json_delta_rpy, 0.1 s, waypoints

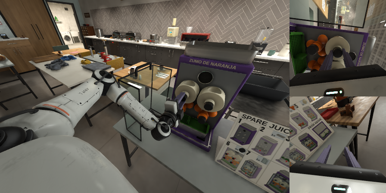R 404 -373 69, 69 -49 -53, -72 -55 -43, 56. L 614 181 285, 100 8 0, -3 26 96, 38. Base. Head 40 36. Camera 137 56 620, 62 52 -59, 64 -77 0

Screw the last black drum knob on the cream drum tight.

{"right": {"position": {"x": 0.2, "y": 0.3, "z": -0.2}, "rotation": {"roll": 0.1, "pitch": -0.4, "yaw": 0.1}}, "left": {"position": {"x": -0.1, "y": 0.0, "z": 1.9}, "rotation": {"roll": 16.1, "pitch": 1.4, "yaw": 0.2}, "grip": 0.23}, "base": {"forward": -0.2, "left": 0.1, "turn_left": 0.0}, "head": {"pan": -0.7, "tilt": 0.0}}
